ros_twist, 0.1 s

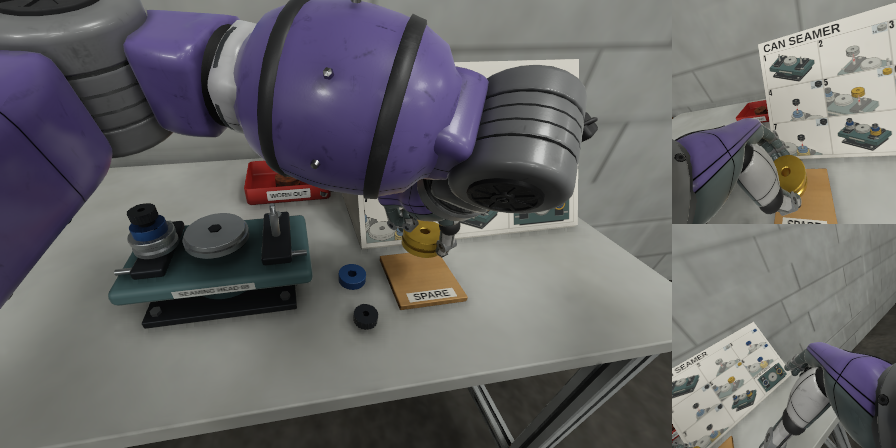R 496 -300 227, 33 77 -56, 91 -42 -4, 96, tips 15 -12 123, 21 106 124, 4 106 125, -13 107 122. L 543 3 97, 27 -18 -95, -66 -75 -4, 48, tips 15 -14 124, 24 -77 125, 7 -77 125, -10 -42 56. Base. Camera 204 24 343, 78 23 -59, 28 -96 0

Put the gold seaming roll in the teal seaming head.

right_twist: {linear: {x: 0.000, y: 0.000, z: 0.000}, angular: {x: 0.00, y: 0.00, z: 0.00}}
right_gripper: {position: 0.096}
right_thumb: {thumb_x: 0.000, thumb_y: 0.000, thumb_z: 0.000}
right_index: {index_x: 0.000, index_y: 0.000, index_z: 0.000}
right_middle: {middle_x: 0.000, middle_y: 0.000, middle_z: 0.000}
right_ring: {ring_x: 0.000, ring_y: 0.000, ring_z: 0.000}
left_twist: {linear: {x: -0.032, y: 0.169, z: 0.146}, angular: {x: 0.00, y: 0.00, z: 0.00}}
left_gripper: {position: 0.033}
left_thumb: {thumb_x: 0.000, thumb_y: 0.000, thumb_z: 0.000}
left_index: {index_x: 0.000, index_y: 0.000, index_z: 0.000}
left_middle: {middle_x: 0.000, middle_y: 0.000, middle_z: 0.000}
left_ring: {ring_x: -0.011, ring_y: -0.016, ring_z: -0.014}
cmd_vel: {linear: {x: 0.000, y: 0.000}, angular: {z: 0.00}}
